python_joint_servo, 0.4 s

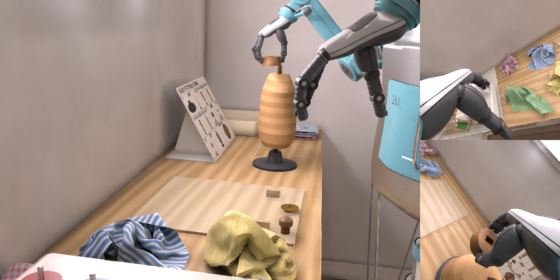R joints -24 67 81 97 79 -107 -12, 271 -625 1166, -7 1 -100, 99 -10 -7, 53, tips 15 11 124, 21 80 125, 4 79 125. L joints 60 67 -20 131 73 -104 47, 409 319 1169, 0 0 -100, -100 0 0, 96, tips 15 12 123, 21 -106 124, 4 -106 125. Torso joints 345. Base. Camera 685 982 1289, -13 -96 -24, -99 13 2
right.servo_j([-0.426, 1.178, 1.421, 1.690, 1.373, -1.860, -0.216])
right.gripper.move(0.053)
right.move_thumb(0.015, 0.011, 0.124)
right.move_index(0.021, 0.080, 0.125)
right.move_middle(0.004, 0.079, 0.125)
left.servo_j([1.052, 1.164, -0.344, 2.291, 1.268, -1.815, 0.815])
left.gripper.move(0.096)
left.move_thumb(0.015, 0.012, 0.123)
left.move_index(0.021, -0.106, 0.124)
left.move_middle(0.004, -0.106, 0.125)
torso.move(0.345)
base.move(0.000, 0.000, 0.000)

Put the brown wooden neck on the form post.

right.servo_j([-0.492, 1.238, 1.652, 1.398, 1.336, -1.923, -0.497])
right.gripper.move(0.038)
right.move_thumb(0.016, 0.031, 0.122)
right.move_index(0.020, 0.067, 0.123)
right.move_middle(0.004, 0.072, 0.124)
left.servo_j([1.054, 1.163, -0.345, 2.290, 1.269, -1.817, 0.814])
